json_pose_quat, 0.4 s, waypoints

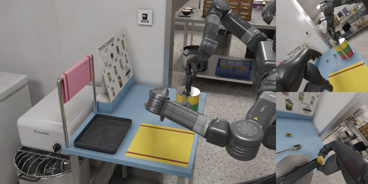R 378 -112 1019, 0 0 -100, 57 -82 0, 22, tips 15 26 125, 25 63 126, 7 63 125, -10 42 56, -22 42 51. L 449 249 1029, 9 -49 -86, -15 85 -50, 96, tips 15 12 123, 21 -106 124, 4 -106 125, -13 -107 122, -28 -104 102. Base. Camera 234 1314 1642, 26 -85 -45, -96 -29 0
{"right": {"position": [0.378, -0.112, 1.019], "rotation": [0.000, 0.953, 0.301, -0.001], "gripper": 0.022, "thumb": [0.015, 0.026, 0.125], "index": [0.025, 0.063, 0.126], "middle": [0.007, 0.063, 0.125], "ring": [-0.010, 0.042, 0.056], "little": [-0.022, 0.042, 0.051]}, "left": {"position": [0.449, 0.249, 1.029], "rotation": [0.024, -0.085, 0.962, -0.259], "gripper": 0.096, "thumb": [0.015, 0.012, 0.123], "index": [0.021, -0.106, 0.124], "middle": [0.004, -0.106, 0.125], "ring": [-0.013, -0.107, 0.122], "little": [-0.028, -0.104, 0.102]}, "base": [0.000, 0.000, 0.000]}

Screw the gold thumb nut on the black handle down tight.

{"right": {"rotation": [0.000, 0.953, 0.302, -0.001], "gripper": 0.030, "thumb": [0.015, 0.022, 0.124], "index": [0.024, 0.067, 0.126], "middle": [0.007, 0.067, 0.125], "ring": [-0.010, 0.043, 0.056], "little": [-0.021, 0.042, 0.051]}}
